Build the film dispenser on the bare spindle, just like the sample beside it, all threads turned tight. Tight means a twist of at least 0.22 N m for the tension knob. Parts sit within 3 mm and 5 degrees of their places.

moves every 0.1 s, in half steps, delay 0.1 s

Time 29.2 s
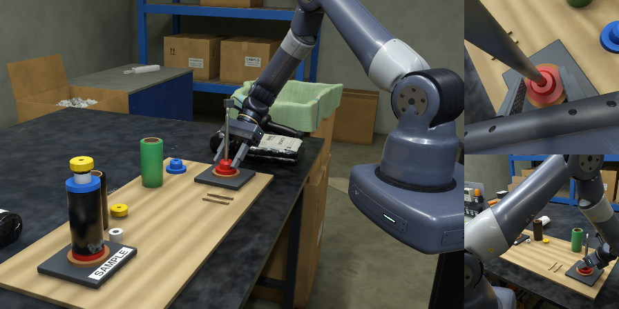C519 R497613550456575450424499565052e552500541

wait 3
R499500497501500498500
R499500496
hold
hold
R503496499500500500528
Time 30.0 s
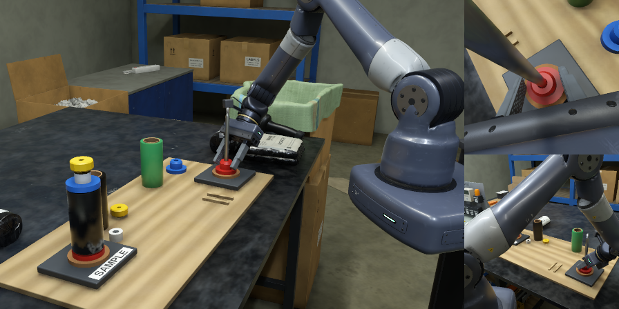C519 R497613549457576451424500565052e552500541

R506476502
R510452507
R514422515
R515398517
R512384514
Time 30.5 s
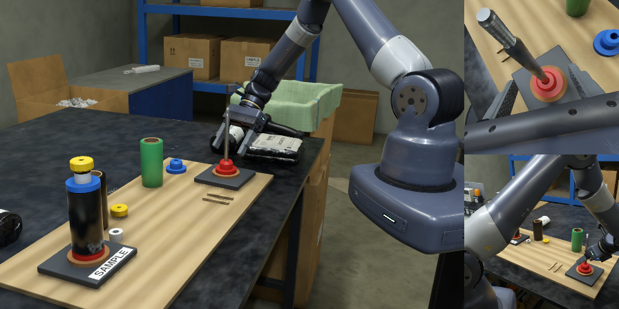C519 R499600552457576451424500566080e556493538

R503382503498498499500
R478398476497496497500
R452422447497496495500
R432458424498496493500
R420492414499496496500
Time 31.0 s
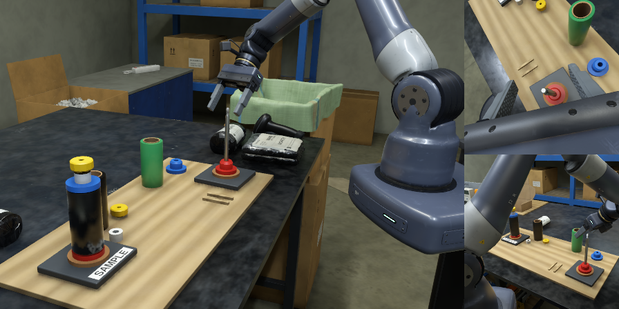C519 R493574545460576449423503564080e561479526

R415510410499496497500
R419514411499498497500
R416514408501498498500
R417514411
R417516411
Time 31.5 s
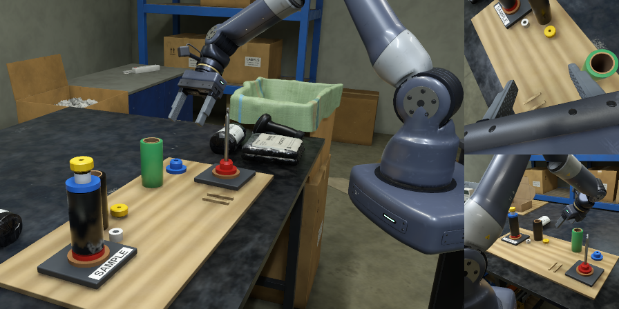C519 R470576520464577448421505561080e549481515

R417516413501500503500
R415516410
R417514411501502504500
R417512413500504506500
R415512412498504508500
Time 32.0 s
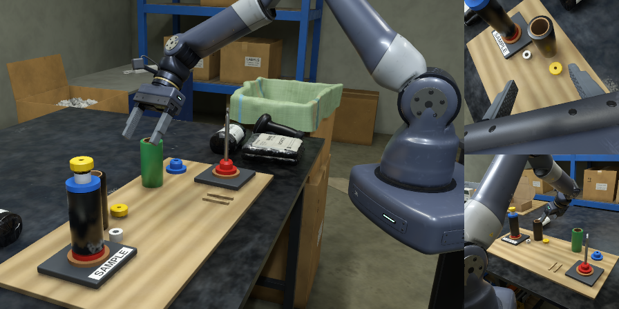C519 R447581496463577448422504562080e536487504

R421512418498506508500
R427512426498506508500
R446508445498504506500
R465504464498502506500
R484500484499502504500
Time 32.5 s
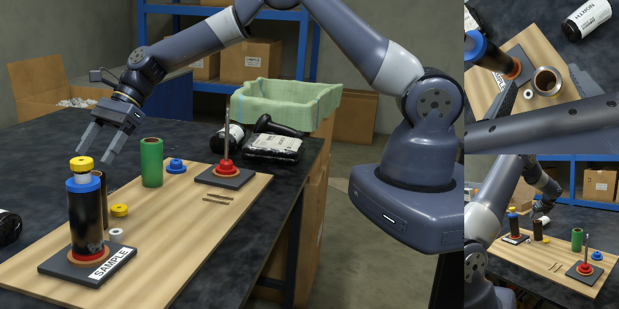C519 R428584476457574448424501565080e525497494

hold
hold
hold
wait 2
R503496503
hold
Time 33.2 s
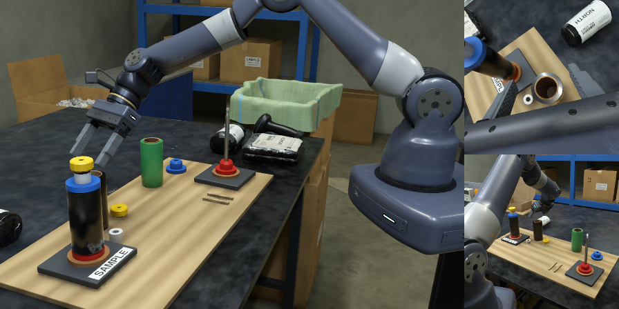C519 R427584475456573448424500565080e524498493

hold
hold
R504514501
R504532499
R504546499
R504550499
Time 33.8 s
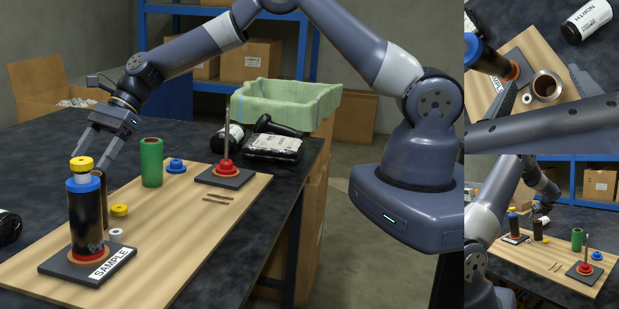C519 R427587475456573448424500565080e523500493

R504542501
R504530501
R502514501
hold
hold
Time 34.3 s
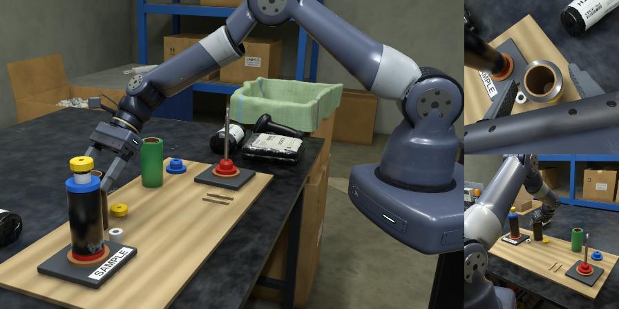C519 R427597475456573448424500565080e520505494

hold
hold
R502498501500500500473
hold
hold
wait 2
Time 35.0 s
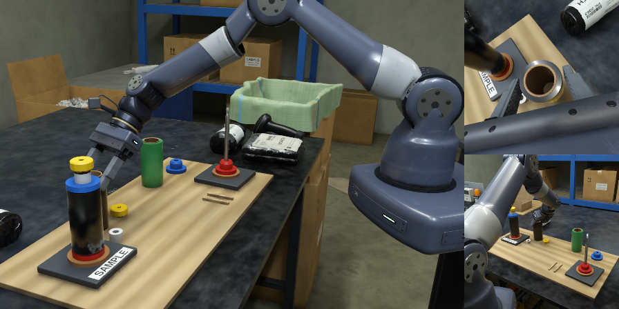C519 R427597475456573448424500565060e520505494

hold
R504488501
R506466502500500500494
R516442516
R535424534499498497500
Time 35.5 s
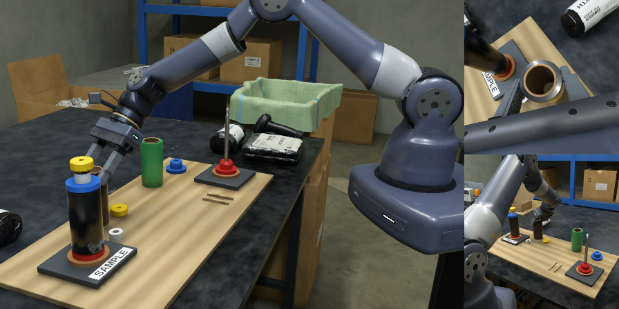C519 R428593475456573448424500565057e521503494

R555424553497496495500
R567432567497496495500
R573442574497496495500
R576444577497496495500
R576444577497498497500
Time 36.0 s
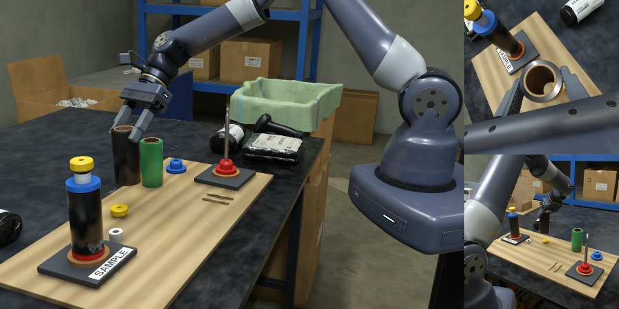C519 R444575492460574446423505563057e534488501

R578442579496498499500
R576442579
R576444579498500499500
R576444579
R574444576499500502500
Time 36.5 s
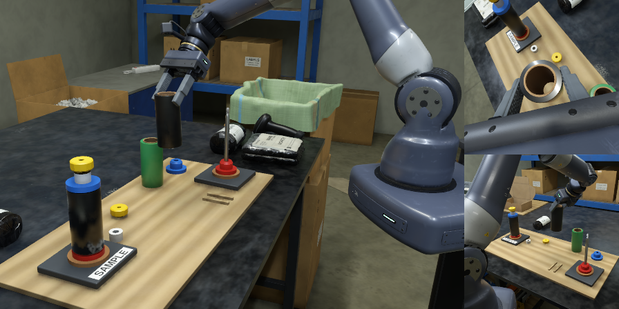C519 R465560514462574444422507563057e549478509

R576442579
R576442579501502504500
R573444580501502504500
R573444580503502505500
R570450577503502503500
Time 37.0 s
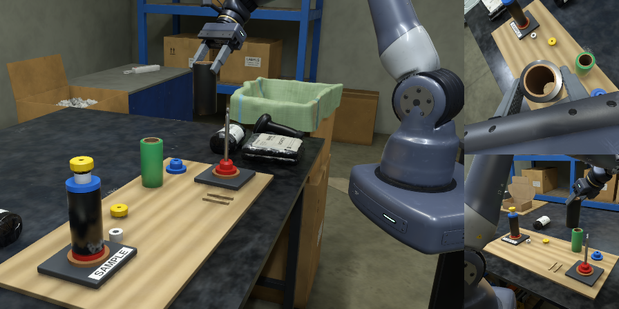C519 R485545535459573445423504564057e564471513

R567456572505502504500
R552480554505502504500
R530510531
R511522512
R503512503
